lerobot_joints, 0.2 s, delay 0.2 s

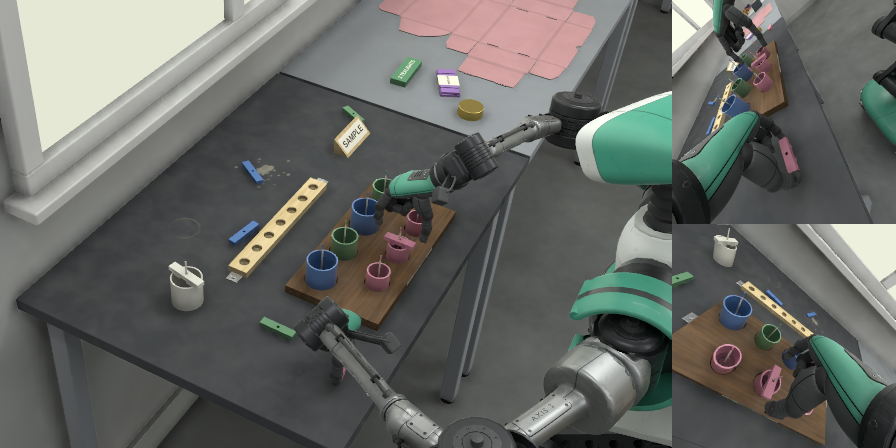R joints 89 38 -72 120 47 -93 74, 518 -55 86, 2 1 -100, 100 -1 2, 50, tips 15 2 124, 15 91 126, 7 44 70, -10 41 62, -22 41 55. L joints 98 73 -92 106 118 -58 -56, 487 231 16, 0 -2 -100, -20 98 -2, 36, tips 15 -11 125, 15 -80 125, 7 -43 70, -10 -41 62, -21 -39 56. Torso joints 157. Base. Camera 88 1191 1191, 31 -70 -65, -89 -46 7
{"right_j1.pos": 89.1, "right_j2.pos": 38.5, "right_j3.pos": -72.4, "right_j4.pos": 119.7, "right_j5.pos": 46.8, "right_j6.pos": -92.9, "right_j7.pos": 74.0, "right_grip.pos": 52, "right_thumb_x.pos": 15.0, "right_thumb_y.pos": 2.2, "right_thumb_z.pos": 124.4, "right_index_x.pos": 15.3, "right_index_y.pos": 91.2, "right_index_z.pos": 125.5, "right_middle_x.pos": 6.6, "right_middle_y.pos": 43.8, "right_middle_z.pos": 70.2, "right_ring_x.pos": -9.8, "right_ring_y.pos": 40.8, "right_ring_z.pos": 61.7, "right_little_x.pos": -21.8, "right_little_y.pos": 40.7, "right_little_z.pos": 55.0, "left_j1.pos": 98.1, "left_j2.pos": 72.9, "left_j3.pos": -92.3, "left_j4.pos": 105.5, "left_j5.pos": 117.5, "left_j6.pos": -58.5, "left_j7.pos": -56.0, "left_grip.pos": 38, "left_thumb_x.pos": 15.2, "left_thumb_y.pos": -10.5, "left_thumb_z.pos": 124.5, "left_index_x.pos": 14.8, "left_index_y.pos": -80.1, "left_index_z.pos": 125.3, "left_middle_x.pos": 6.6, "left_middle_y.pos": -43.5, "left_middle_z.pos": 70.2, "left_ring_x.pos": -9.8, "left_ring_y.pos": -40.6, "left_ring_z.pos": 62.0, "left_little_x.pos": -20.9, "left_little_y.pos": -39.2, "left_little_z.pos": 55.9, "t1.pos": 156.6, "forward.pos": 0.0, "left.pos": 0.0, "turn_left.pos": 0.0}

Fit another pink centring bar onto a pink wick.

{"right_j1.pos": 89.9, "right_j2.pos": 54.8, "right_j3.pos": -64.8, "right_j4.pos": 124.4, "right_j5.pos": 60.9, "right_j6.pos": -82.2, "right_j7.pos": 52.5, "right_grip.pos": 53, "right_thumb_x.pos": 14.9, "right_thumb_y.pos": 2.0, "right_thumb_z.pos": 124.3, "right_index_x.pos": 15.3, "right_index_y.pos": 91.7, "right_index_z.pos": 125.5, "right_middle_x.pos": 6.6, "right_middle_y.pos": 43.8, "right_middle_z.pos": 74.2, "right_ring_x.pos": -9.8, "right_ring_y.pos": 41.0, "right_ring_z.pos": 65.2, "right_little_x.pos": -21.8, "right_little_y.pos": 40.7, "right_little_z.pos": 56.6, "left_j1.pos": 102.9, "left_j2.pos": 73.3, "left_j3.pos": -92.1, "left_j4.pos": 112.8, "left_j5.pos": 108.7, "left_j6.pos": -54.2, "left_j7.pos": -33.2, "left_grip.pos": 22, "left_thumb_x.pos": 15.0, "left_thumb_y.pos": -17.9, "left_thumb_z.pos": 123.6, "left_index_x.pos": 15.0, "left_index_y.pos": -74.9, "left_index_z.pos": 124.8, "left_middle_x.pos": 6.6, "left_middle_y.pos": -43.5, "left_middle_z.pos": 66.0, "left_ring_x.pos": -9.8, "left_ring_y.pos": -40.6, "left_ring_z.pos": 59.0, "left_little_x.pos": -20.9, "left_little_y.pos": -40.2, "left_little_z.pos": 53.9, "t1.pos": 156.4, "forward.pos": 0.1, "left.pos": 0.0, "turn_left.pos": 0.0}
